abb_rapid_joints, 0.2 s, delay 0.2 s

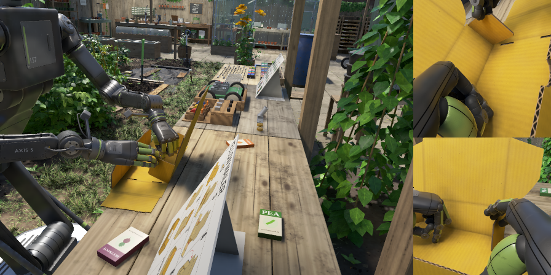R joints 9 48 -36 108 38 -17 52, 471 -142 73, 23 69 -69, 95 -2 30, 96, tips 15 -19 120, 21 110 121, 7 112 122, -13 107 119, -28 106 101. L joints 33 14 -45 82 41 -50 -12, 524 -20 13, 11 -15 -98, -63 75 -18, 0, tips 21 -44 80, 19 -37 119, 7 -44 74, -10 -40 66, -23 -39 60. Torso joints 443. Base. Camera 763 -1017 514, -8 93 -37, 99 11 5
T_ROB_R: MoveAbsJ [9.2,48.4,-36.2,108.0,37.6,-16.9,52.0], vmax, fine, tool0;
T_ROB_R: g_MoveTo 96.0;
T_ROB_R: Set_thumb [15.5,-19.3,119.9];
T_ROB_R: Set_index [20.9,110.2,121.2];
T_ROB_R: Set_middle [6.8,111.5,122.1];
T_ROB_R: Set_ring [-13.0,107.2,119.2];
T_ROB_R: Set_little [-27.7,106.2,100.9];
T_ROB_L: MoveAbsJ [32.6,13.7,-44.9,81.8,41.4,-50.4,-12.3], vmax, fine, tool0;
T_ROB_L: g_MoveTo 0.0;
T_ROB_L: Set_thumb [21.1,-44.0,80.4];
T_ROB_L: Set_index [19.3,-36.8,119.5];
T_ROB_L: Set_middle [6.7,-43.9,74.1];
T_ROB_L: Set_ring [-10.1,-40.3,66.0];
T_ROB_L: Set_little [-22.5,-38.6,59.6];
Set_torso [443.0];
Set_base [0.0,0.0,0.0];

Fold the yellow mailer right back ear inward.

T_ROB_R: MoveAbsJ [8.1,44.4,-31.7,107.8,33.3,-18.6,52.6], vmax, fine, tool0;
T_ROB_R: Set_thumb [15.4,-19.8,118.1];
T_ROB_R: Set_index [20.9,109.1,121.9];
T_ROB_R: Set_middle [3.7,111.9,121.5];
T_ROB_R: Set_ring [-12.2,108.5,120.6];
T_ROB_R: Set_little [-27.7,105.9,101.7];
T_ROB_L: MoveAbsJ [31.9,13.8,-45.4,80.2,41.4,-49.4,-13.4], vmax, fine, tool0;
T_ROB_L: g_MoveTo 0.4;
T_ROB_L: Set_thumb [20.9,-44.6,79.9];
T_ROB_L: Set_index [16.3,-43.8,122.6];
T_ROB_L: Set_little [-22.6,-38.7,59.6];
